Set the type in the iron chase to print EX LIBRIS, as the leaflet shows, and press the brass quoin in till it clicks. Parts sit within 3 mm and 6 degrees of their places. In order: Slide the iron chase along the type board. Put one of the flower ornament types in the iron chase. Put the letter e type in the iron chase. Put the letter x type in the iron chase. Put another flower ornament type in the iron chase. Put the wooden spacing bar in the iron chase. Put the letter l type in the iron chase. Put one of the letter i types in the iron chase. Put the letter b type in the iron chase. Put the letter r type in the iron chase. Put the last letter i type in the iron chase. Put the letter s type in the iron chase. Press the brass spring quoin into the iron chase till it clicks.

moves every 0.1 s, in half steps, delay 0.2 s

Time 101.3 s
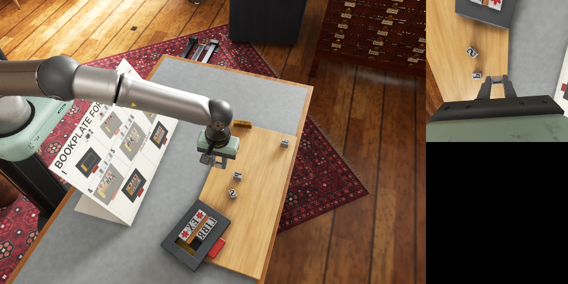C553 R495709378500600500405500531025e410620382

R474496401500520500500
R472496401500518500500
R472498401500518500500
R472498401500518500500
R474500403500516500500
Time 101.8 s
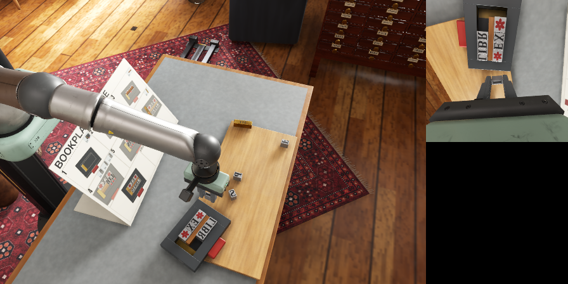C553 R488708351500600500412500548025e404621370

R476504409498514500500
R478508421498512500500
R485514446500508500500
R493518470
R498514488
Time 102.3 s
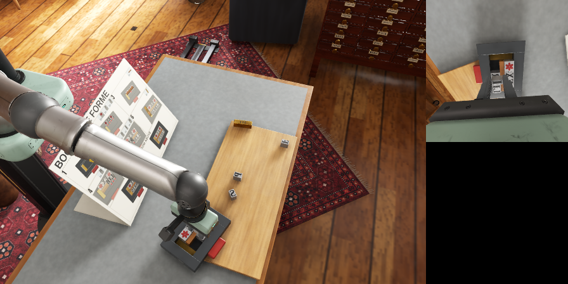C553 R481711328500600500419500558025e401628363

hold
hold
hold
hold
R498510500
R498520500500502500500
